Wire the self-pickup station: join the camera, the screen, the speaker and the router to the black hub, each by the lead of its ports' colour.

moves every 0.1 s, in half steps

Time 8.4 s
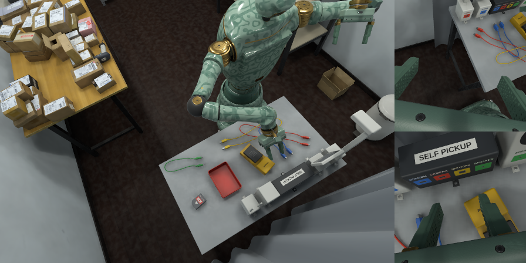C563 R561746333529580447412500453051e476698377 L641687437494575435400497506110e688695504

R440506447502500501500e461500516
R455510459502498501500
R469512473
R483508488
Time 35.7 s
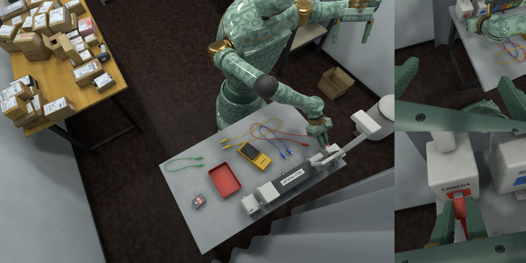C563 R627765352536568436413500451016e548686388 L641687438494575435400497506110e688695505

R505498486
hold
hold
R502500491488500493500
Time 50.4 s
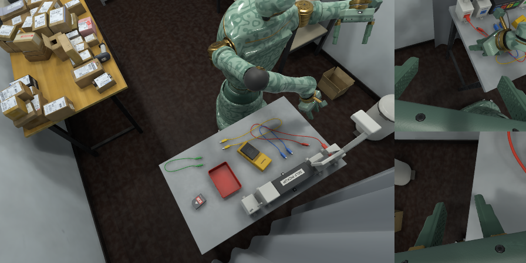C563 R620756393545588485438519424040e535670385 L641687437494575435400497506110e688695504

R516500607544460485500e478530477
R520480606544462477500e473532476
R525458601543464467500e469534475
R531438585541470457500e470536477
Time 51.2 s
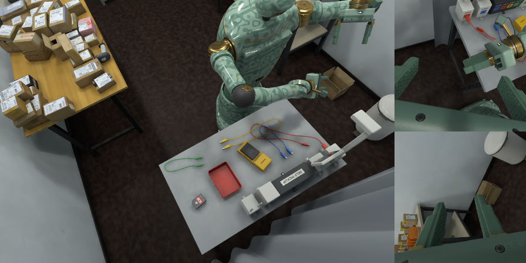C563 R633729422584535541500577436040e524684376 L641687437494575435400497506110e688695504

R526406444511530444500e461546483
R514422414505542453500e459544485
R503440392499552463500e460546487
R488468375494560477500e463546491
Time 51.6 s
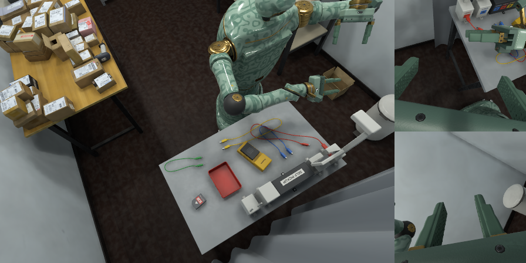C563 R635714402599505510503577436040e515693373 L641687437494575435400497506110e688695504

R472494369489562490500e457542492
R457518373487560505500e460540495
R444538380486558520500e462536497
R432554391485554532500e463534499
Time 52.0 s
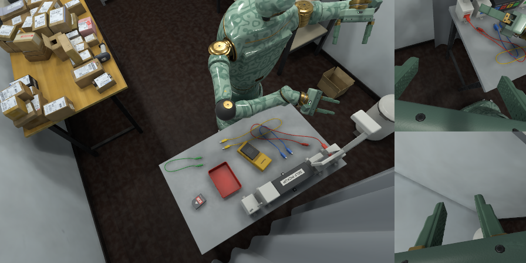C563 R625719375593512466468568435040e506701372 L641687437494575435400497506110e688695504

R423568405488548542500e465532500
R418574427489538548500e467528502
R414578443492528551500e468524504
R416574459494520553500e468522504
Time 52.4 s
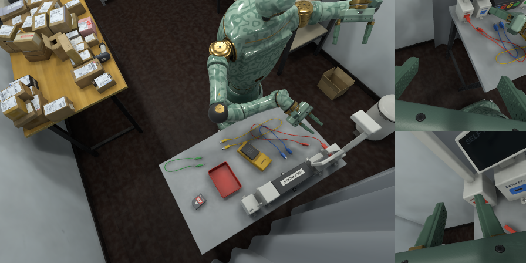C563 R607736359572539443431544443040e499707372 L641687437494575435400497506110e688695504

R417570473497514554500e474520504
R424562485500508551500e481518505
R430552492501504545500e481514505
R437544497501500539500e483510504
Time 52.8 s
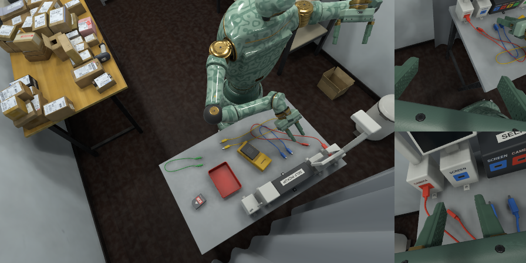C563 R591749356551561439417516446040e493712374 L641687437494575435400497506110e688695504

R449536500502498534500e486508503
R460528504503498528500e490508502
R470518503503498520500e492504502
R482510502503498512500e496502501
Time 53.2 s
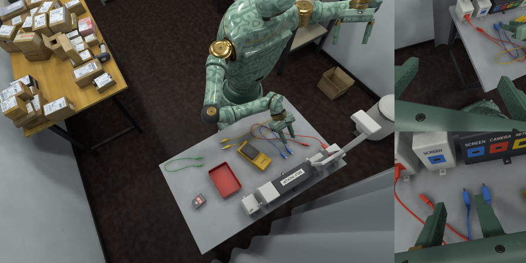C563 R583754357540570441417501444040e490713374 L641687437494575435400497506110e688695504

R492504502
hold
hold
R500514502
R498528500
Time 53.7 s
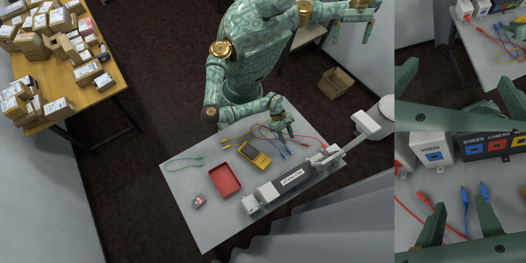C563 R583756357540571442417500444040e490714374 L641687437494575435400497506110e688695504

R498520500
hold
hold
R500500502
hold
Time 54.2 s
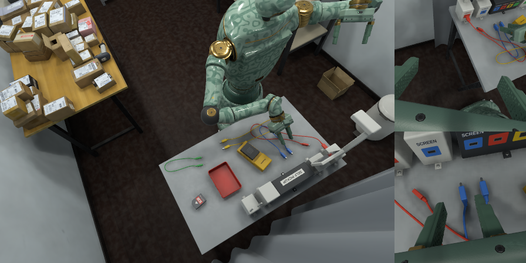C563 R583759357540571442417501444040e490715375 L641687437494575435400497506110e688695504

R501504496503500497469
R504510485509498487500
R508516475515498478500
R509518471518496473500
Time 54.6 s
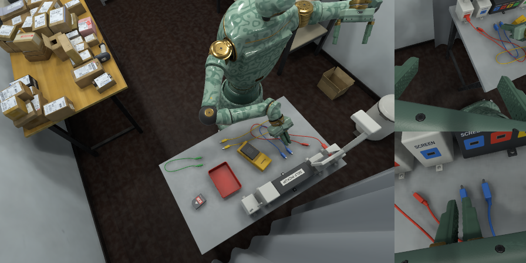C563 R584761354546571447418512444008e486717376 L641687437494575435400497506110e688695504

R510520473517496475500
R506524476512498481500
R506528482507498488500
R503528489
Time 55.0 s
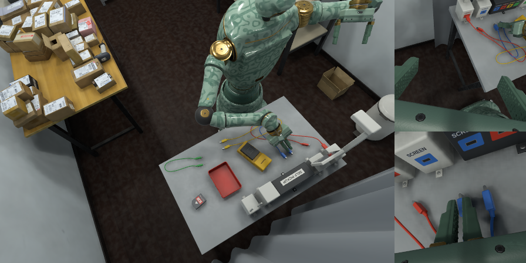C563 R586767348557568455422528444008e482720378 L641687437494575435400497506110e688695504

R503520497
R505508503
R505506505494502508500
R508506506487500522500
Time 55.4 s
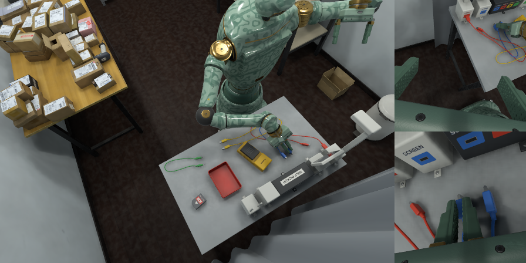C563 R587768348557568453422527444008e484722378 L641687437494575435400497506110e688695504

R508504508481500531500
R508506508477500534500
R510506508477500532500
R511508510479500532500
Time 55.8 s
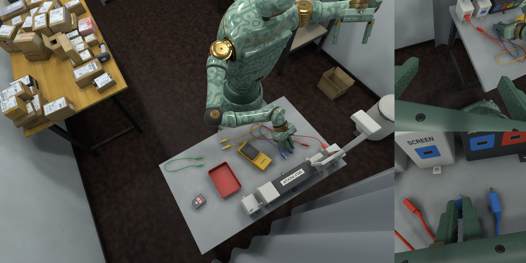C563 R589768350541570442419499441008e495721375 L641687437494575435400497506110e688695504

R513510509
R511512510505502495500
R506510507519502477497
R503508505523500470500
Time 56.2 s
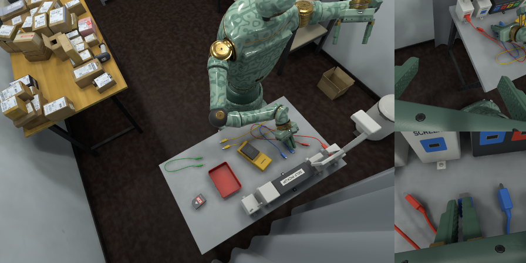C563 R591770351541571443418500442002e497722375 L641687437494575435400497506110e688695504

R503504503517500475507
R501506504508500490500
R500506502
hold
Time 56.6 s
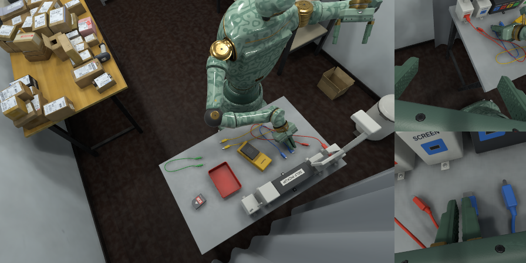C563 R592770352549570448419514443007e493723376 L641687437494575435400497506110e688695504

hold
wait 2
R498500500508500492493
R495494497513500485500
R481496488509500487500
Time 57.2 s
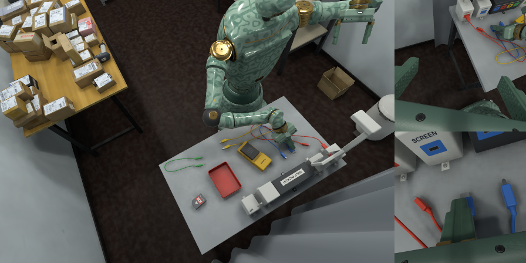C563 R592770351553570452420521443000e490723377 L641687437494575435400497506110e688695504

R471502482
R480502486
hold
hold
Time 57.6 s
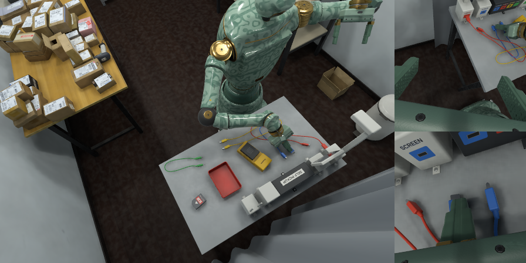C563 R588770349555569453421524444000e486723377 L641687437494575435400497506110e688695504

hold
R498502500500500500522
R498504499
R498504499
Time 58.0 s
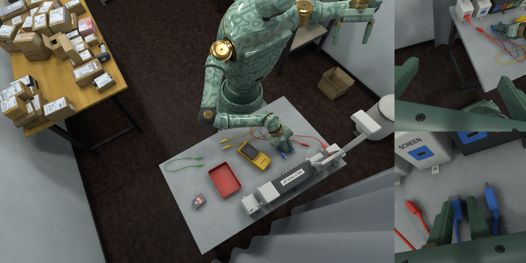C563 R588771349555569453421524444022e486723378 L641687437494575435400497506110e688695504

hold
hold
hold
hold
R508498508
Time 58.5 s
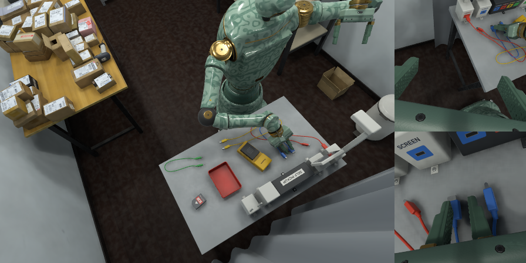C563 R587771348555569453421524444022e486723378 L641687437494575435400497506110e688695504

R516498515
R517500512
R512500507499500502500
R506502507491500513500
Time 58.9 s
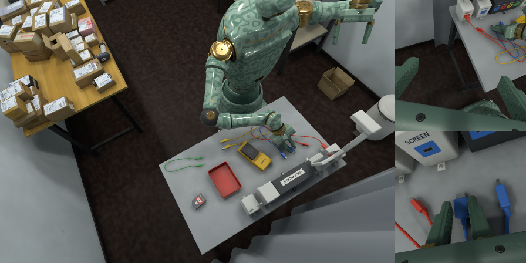C563 R591771351554569453421523444022e489724377 L641687437494575435400497506110e688695504

R503502505484500520500
R504504501481500525500
R502506500483500525500
R500502500489500515500
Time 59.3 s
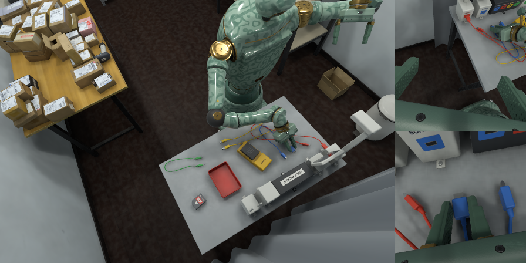C563 R591772351542571444419502442022e497724376 L641687437494575435400497506110e688695504

hold
hold
hold
R500500502500500500497
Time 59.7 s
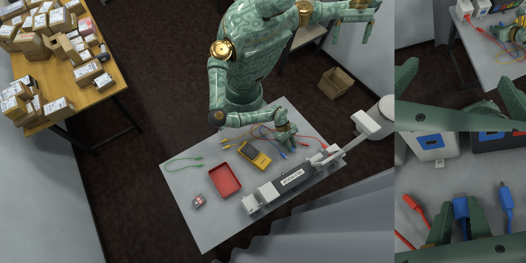C563 R591772351540571442419499442022e498724376 L641687437494575435400497506110e688695504

hold
hold
R499502502
R499506502
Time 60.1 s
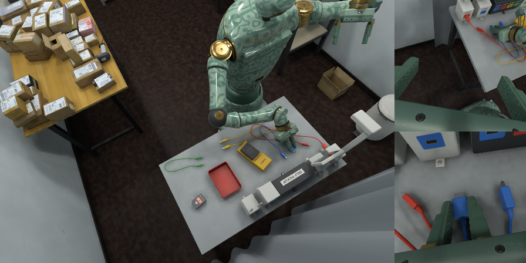C563 R591773351540571442419499442021e498724376 L641687437494575435400497506110e688695504

R498508500
R500510500
R500510500
hold
hold
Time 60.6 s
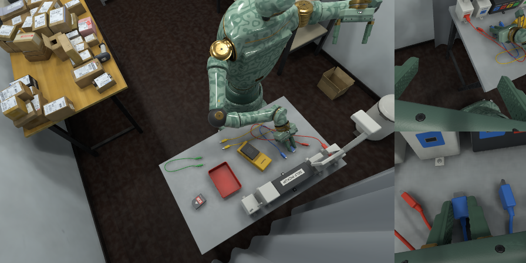C563 R591773351541571442419499442021e498724376 L641687437494575435400497506110e688695504

R500508500502500501490
R500508500502500501490
R500508500500500500490
hold
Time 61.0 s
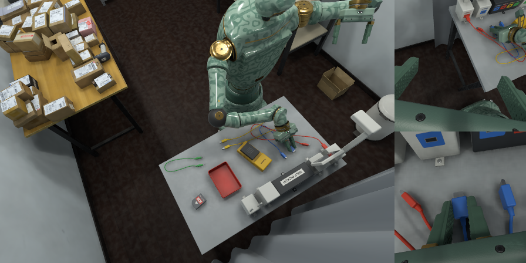C563 R591773351541570442419499442020e497724376 L641687437494575435400497506110e688695504

R500496500502500501500
R502474500
R510446500500502500500e512468491
R521428501498506499500
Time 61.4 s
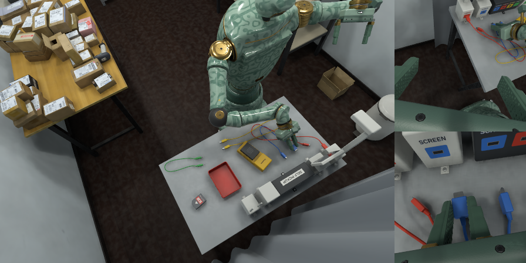C563 R593766351540571442418499443020e499721375 L641687437494575435400497506110e688695504

R535442493498510499500
R549480482498514499500
R547508474495514497500
R533518474
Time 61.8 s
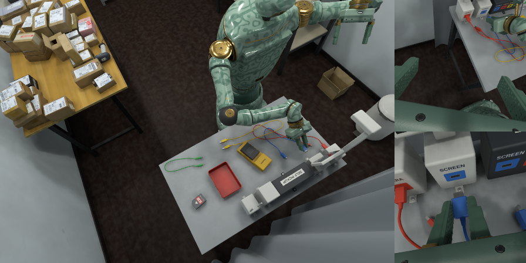C563 R602762348535570437413499450020e510719375 L642687437494576435400497506110e688695504

R518516481498504499500
hold
hold
hold
hold
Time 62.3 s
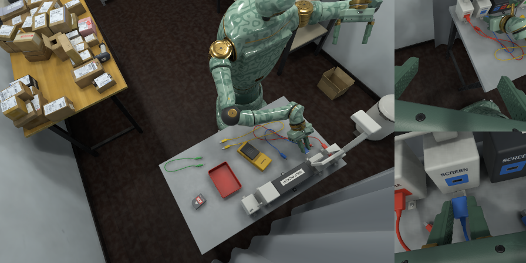C563 R604764345535569436412499452020e513720375 L641687437494575435400497506110e688695504

R504502491
R508502482500498500500
R510502481
R507500486
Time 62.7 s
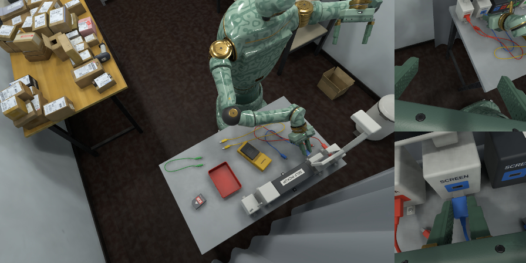C563 R605764342535569437413499451020e514720375 L641687437494575435400497506110e688695504

R507498488
R507498488
hold
hold
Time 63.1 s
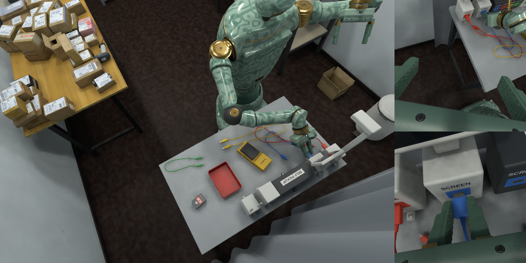C563 R607765340535569437413499451020e515720376 L641687437494575435400497506110e688695504

hold
R504498491
R508498484498500499500
R511498479
R512498474
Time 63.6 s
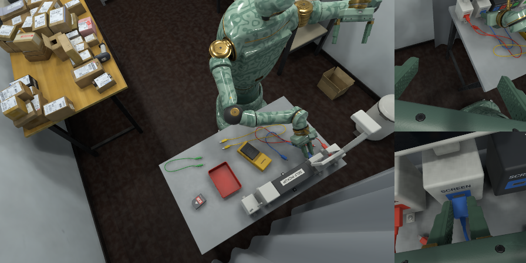C563 R607765339535570437413499451020e516720376 L641687438494575435400497506110e688695504

R513498476
R508498484
R504500491
R500500498
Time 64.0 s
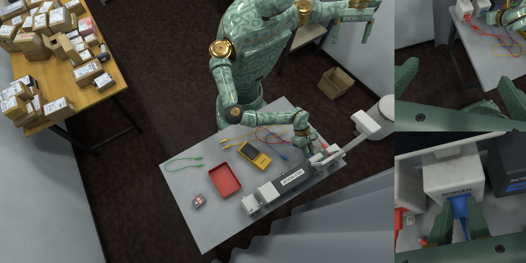C563 R607765338535570437413499451020e516720376 L641687437494575435400497506110e688695504

R500498500
hold
hold
R500500502
R499500502
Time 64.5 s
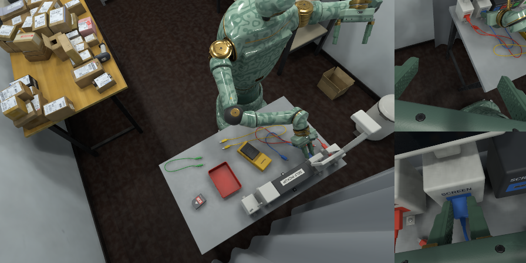C563 R607765338535569436413499451020e516720376 L641687437494575435400497506110e688695504

hold
hold
R499500504500500500520
hold
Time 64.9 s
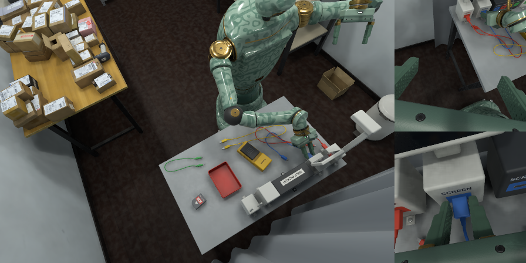C563 R607765339536568436413499451025e516720376 L641687437494575435400497506110e688695504

hold
R498498500
R491488506
R478470518
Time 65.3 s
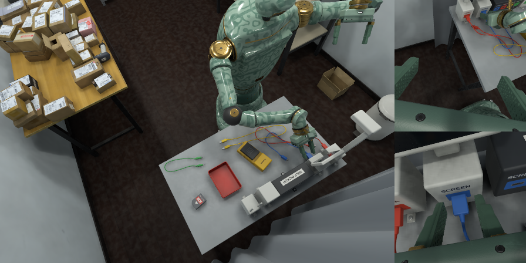C563 R606763340535568436413499451040e515720375 L641687437494576435400497506110e688695504

R459460526504494501500
R437460530507486502500
R417468524510480506500
R408482518512478507500
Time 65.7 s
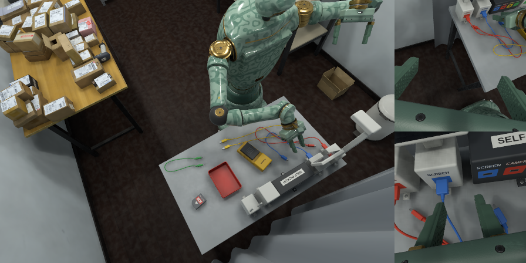C563 R591756346540572444419500441040e499715374 L641687437494575435400497506110e688695504

R408494512513476509500
R413506507513474509500
R429514505513476509500
R453520503508482508500
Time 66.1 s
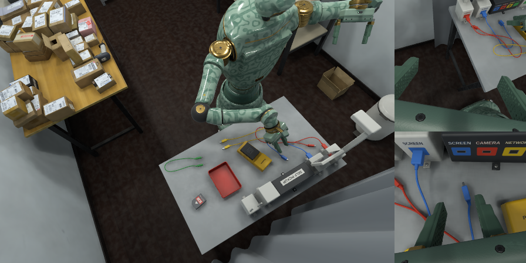C563 R576757347544579457430500429040e479711377 L641687437494575435400497506110e688695504

R476518502505488505500
R490508500
hold
hold
hold
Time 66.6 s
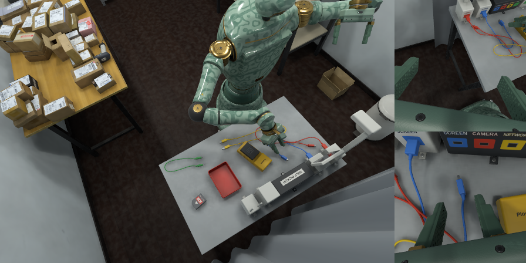C563 R572759347544581461433500425040e476711378 L641687437494575435400497506110e688695504

R509506494492498508469
R518514487481496517500
R523518484476496520500
R527518483476496520500
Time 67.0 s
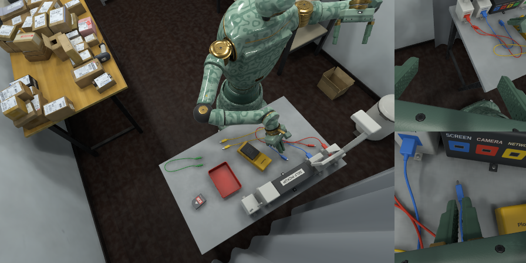C563 R576762345537580453436485425008e483713376 L641687437494576435400497506110e688695504

R523522484480496517500
R519526487484496512500
R512528491491498506500
R505524495
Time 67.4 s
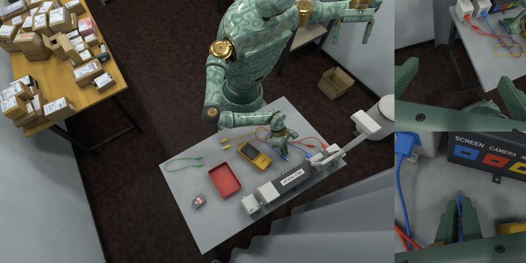C563 R580768342531577445440471426008e491716375 L641687437494576435400497506110e688695504

R499516496
R495506497503500497500
R492504494514500490500
R492504492524500482500
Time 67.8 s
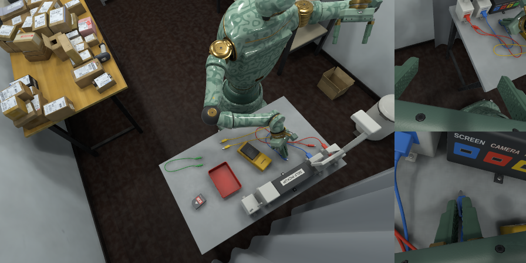C563 R580769341534578447439475425008e489716375 L641687437494575435400497506110e688695504

R492504492531502476500
R492506492533500475500
R489508490531500476500
R489510488528500479500
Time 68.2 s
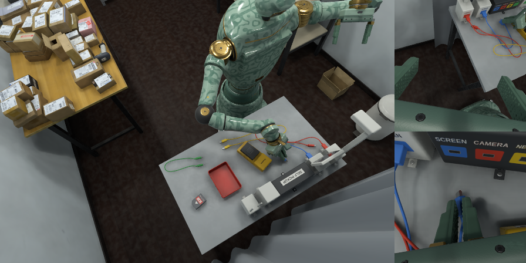C563 R578769339546581463437500422008e482716377 L641687437494575435400497506110e688695504

R489510488507500494500
R492510492483500514497e507494496
R495508495473500523500
R497506495472500521508
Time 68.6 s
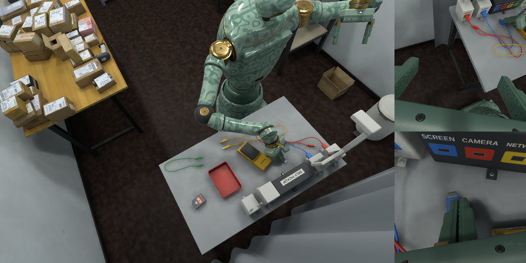C563 R576771336543581460437495422001e483715376 L641687437494575435400497506110e688695504

R497502497482500513500
R498504499
hold
R500506500500500502500
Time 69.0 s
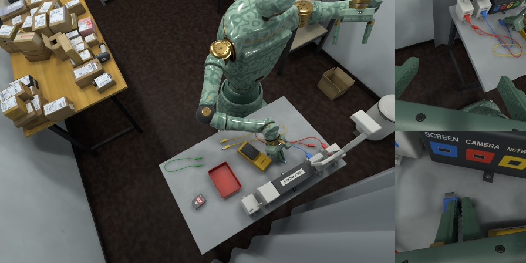C563 R576770336539579453438486423007e484716376 L641687437494575435400497506110e688695504

hold
hold
R500496500494500508493
R503490505485500514500
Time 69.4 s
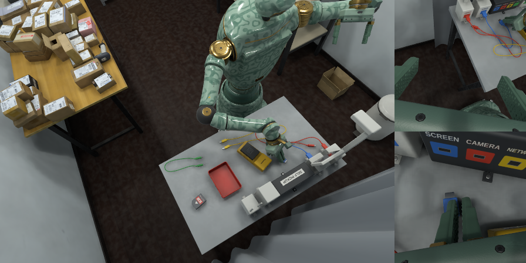C563 R576770336538580453438484423007e485715376 L641687437494575435400497506110e688695504

R515494521
R525504533497500503500
R518506524
hold
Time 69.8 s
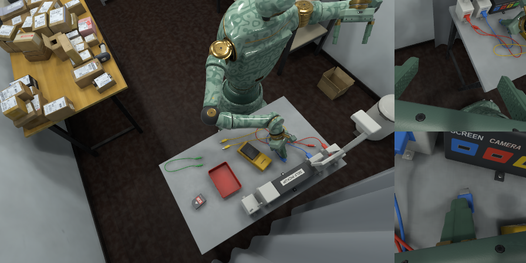C563 R580770341533578448439476425000e490716375 L641687437494575435400497506110e688695504

hold
hold
R500502502500500500522
R503504503
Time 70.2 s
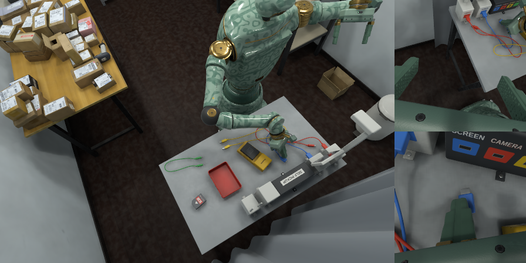C563 R580771341533578448439476425000e490716375 L641687437494575435400497506110e688695504

hold
hold
hold
hold
hold
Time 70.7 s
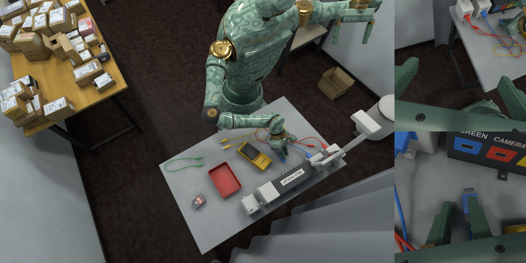C563 R580771341533579448439476425022e490717375 L641687437494575435400497506110e688695504

R492500494
R486500487
R486500485
R491500490501500498500
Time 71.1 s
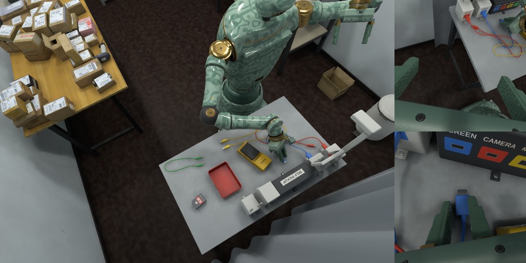C563 R578771339534579448439476425022e489716375 L641687437494575435400497506110e688695504

R494502493510500491500
R495504497519500485500
R500506498524500480500
R501508496524500482500
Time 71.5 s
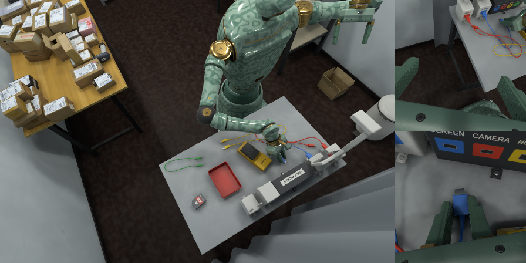C563 R577772337543581459437495422022e485716376 L641687437494575435400497506110e688695504

R501502498516500488500
hold
hold
hold
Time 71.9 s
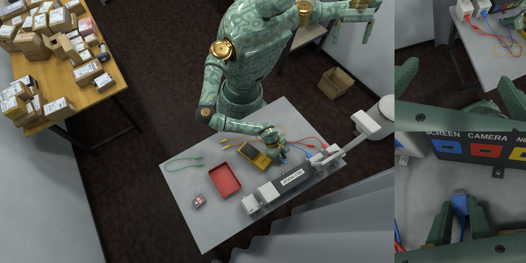C563 R578773337546581463437500422022e483717376 L641687437494575435400497506110e688695504

hold
R500500500500500500497
hold
R502502500
